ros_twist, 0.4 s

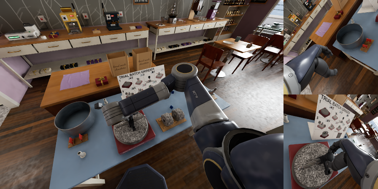R 405 -5 202, 0 0 -100, 85 -53 0, 30, tips 14 24 124, 24 69 125, 6 70 125, -10 43 56, -22 42 51. L 372 601 285, -2 -1 -100, -97 25 2, 52, tips 15 -14 125, 24 -80 125, 6 -80 125, -10 -40 66, -22 -39 60. Base. Camera 110 -14 692, 67 -15 -73, -21 -98 0

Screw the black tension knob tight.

right_twist: {linear: {x: 0.000, y: -0.002, z: 0.001}, angular: {x: -0.01, y: -0.01, z: -0.44}}
right_gripper: {position: 0.015}
right_thumb: {thumb_x: 0.000, thumb_y: 0.000, thumb_z: 0.000}
right_index: {index_x: 0.000, index_y: 0.000, index_z: 0.000}
right_middle: {middle_x: 0.000, middle_y: 0.000, middle_z: 0.000}
right_ring: {ring_x: 0.000, ring_y: 0.000, ring_z: 0.000}
right_little: {little_x: 0.000, little_y: 0.000, little_z: 0.000}
left_twist: {linear: {x: 0.000, y: 0.000, z: 0.000}, angular: {x: 0.00, y: 0.00, z: 0.00}}
left_gripper: {position: 0.052}
left_thumb: {thumb_x: 0.000, thumb_y: 0.000, thumb_z: 0.000}
left_index: {index_x: 0.000, index_y: 0.000, index_z: 0.000}
left_middle: {middle_x: 0.000, middle_y: 0.000, middle_z: 0.000}
left_ring: {ring_x: 0.000, ring_y: 0.000, ring_z: 0.000}
left_little: {little_x: 0.000, little_y: 0.000, little_z: 0.000}
cmd_vel: {linear: {x: 0.000, y: 0.000}, angular: {z: 0.000}}
